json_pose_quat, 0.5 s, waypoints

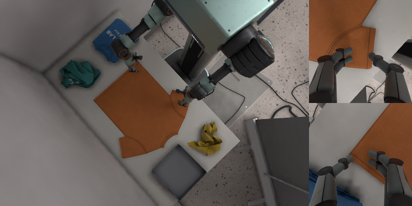R 306 -144 38, -16 25 -95, 68 73 7, 37, tips 0 -28 145, 12 27 147, -12 27 147. L 204 182 39, 17 -13 -98, -80 -60 -6, 38, tips 0 28 145, 12 -27 146, -12 -27 146. Base. Camera 443 212 1322, -7 -8 -99, -79 61 0
{"right": {"position": [0.306, -0.144, 0.038], "rotation": [0.123, -0.356, -0.922, -0.088], "gripper": 0.037, "thumb": [0.000, -0.028, 0.145], "index": [0.012, 0.027, 0.147], "middle": [-0.012, 0.027, 0.147]}, "left": {"position": [0.204, 0.182, 0.039], "rotation": [0.018, 0.888, -0.446, 0.107], "gripper": 0.038, "thumb": [0.000, 0.028, 0.145], "index": [0.012, -0.027, 0.146], "middle": [-0.012, -0.027, 0.146]}, "base": [0.000, 0.000, 0.000]}

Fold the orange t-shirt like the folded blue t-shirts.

{"right": {"position": [0.304, -0.141, 0.020], "rotation": [0.123, -0.356, -0.922, -0.092], "gripper": 0.038, "thumb": [0.000, -0.028, 0.146]}, "left": {"position": [0.205, 0.182, 0.021], "rotation": [0.013, 0.888, -0.447, 0.107]}}
